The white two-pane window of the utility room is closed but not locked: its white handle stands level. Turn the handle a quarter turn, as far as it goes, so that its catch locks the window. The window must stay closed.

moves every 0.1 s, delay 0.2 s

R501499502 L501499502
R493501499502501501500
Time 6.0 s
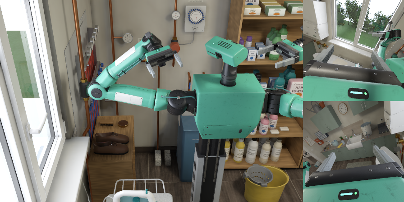C532 R520652547532517407407527473110e436706609 L613635540407519470469499595110e716694524

R480505494504502503494
R466508488507503505500 L501500501
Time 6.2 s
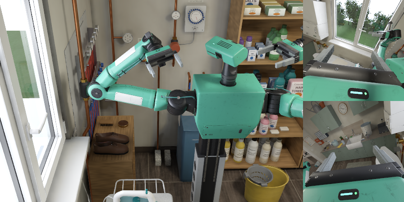C532 R518652547531519407407526474110e436707609 L613635540407519470469499595110e716694524

R455511484509504507497
R449512483511505508500
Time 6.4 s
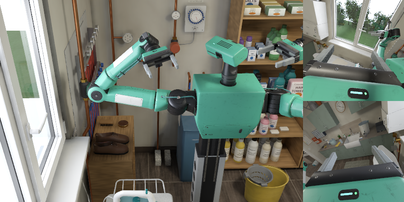C532 R512654544529524407406524477104e436710604 L613635540407519470469499595110e716694524

R448513483512505509495
R448513484512506509500
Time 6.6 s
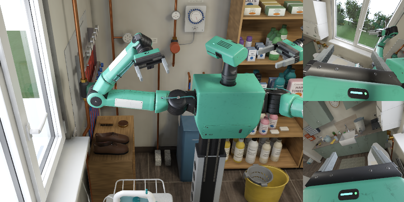C532 R500657540524533409404520482101e435714598 L613635539407519470469499595110e716694524

R448512484512506510496
R448512484513507510500
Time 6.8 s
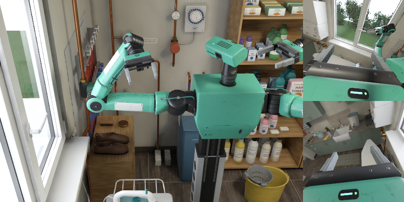C532 R489660536519542411402515487096e435717594 L613635539407519470469499595110e716694524

R448512484514507510495
R448512485514507511500
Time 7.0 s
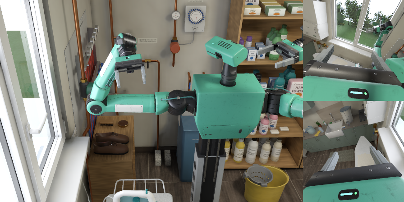C532 R478663532512551415401509492092e435718593 L613635540407519470469499595110e716694524

R448512485514507512495
R450511486515507512500
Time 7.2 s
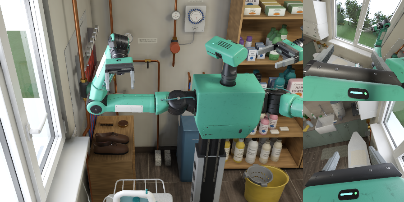C532 R463666527502562422400500498082e435717594 L613635540407519470469499595110e716694524

R452509487515507512495
R455508489514508512500
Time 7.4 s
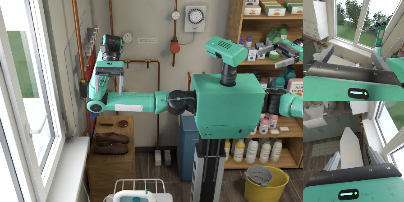C532 R455668524495569428400494501082e435714597 L613635540407519470469499595110e716694524

R458507490514508512496e507463526
R460507490515507512500e512452532
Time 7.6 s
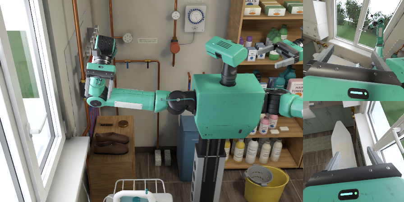C532 R445671521485575436401485505077e436708602 L613635540407519470469499595110e716694524

R462506492514507512495e516447528
R466504493514507512500e520445520
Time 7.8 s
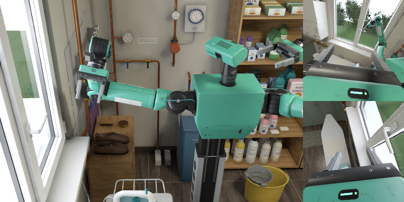C532 R436673519476581446403477508073e438698608 L613635540407519470469499595110e716694524

R469503494514507512495e521448509
R472503494514507512500e519456497
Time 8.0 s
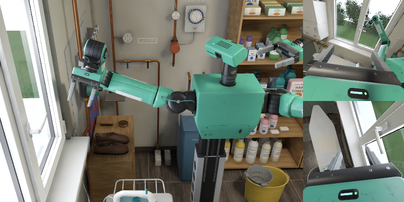C532 R428674517467584456406468510068e442687613 L613635540407519470469499595110e716694524

R474502495514506512500
R477501496515506512500
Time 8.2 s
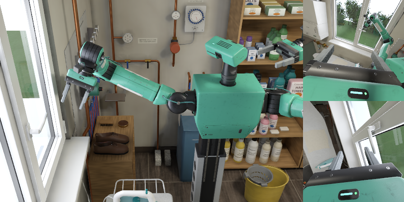C532 R422676516458585467409459510063e446677613 L613635540407519470469499595110e716694524

R480501497514507512500
R484500499514507512500
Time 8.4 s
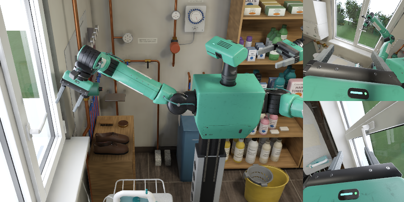C532 R416676514450584479414450509063e449671610 L613635540407519470469499595110e716694524

R487499501514506511497
R490498502514506511500
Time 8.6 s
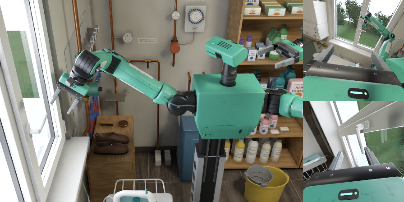C532 R412677514442581491419442508063e452666606 L612635539407519470469499595110e716694524

R492497503514506512500
R495497503513506510500
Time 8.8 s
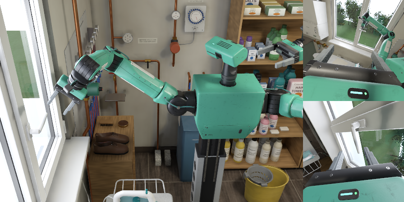C532 R409677514435576502424435505060e455661602 L613635540407519470469499595110e716694524

R498497503511505508500
R500498503507503506500
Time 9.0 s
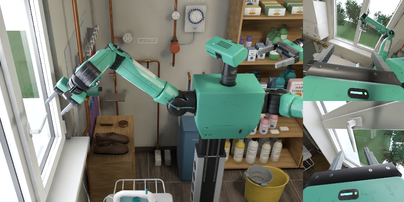C532 R407677514430570513429429501060e458657598 L613635540407519469469499595110e716694524

R501498503
hold
